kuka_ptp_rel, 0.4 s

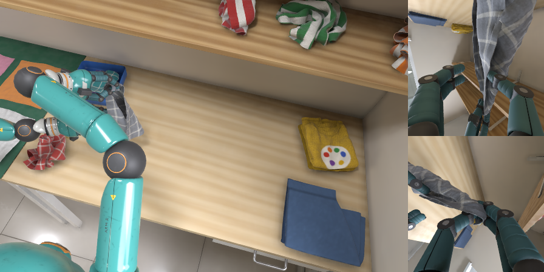R joints 148 30 -84 69 69 -108 86, 620 -26 1170, 64 -46 -61, 59 -22 78, 0, tips 0 -1 144, 12 4 148, -12 3 147. L joints 117 76 -89 119 -29 -12 37, 574 1 1059, 52 -84 -11, 85 53 1, 40, tips 0 29 146, 12 -28 147, -12 -28 147. Torso joints 380. Base. Camera 111 -402 1842, 53 9 -84, 25 -97 6

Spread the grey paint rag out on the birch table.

L: PTP_REL {A1 0.87, A2 -2.15, A3 -1.06, A4 -0.85, A5 0.97, A6 -1.38, A7 -0.74}
L: GRIP(40.3)
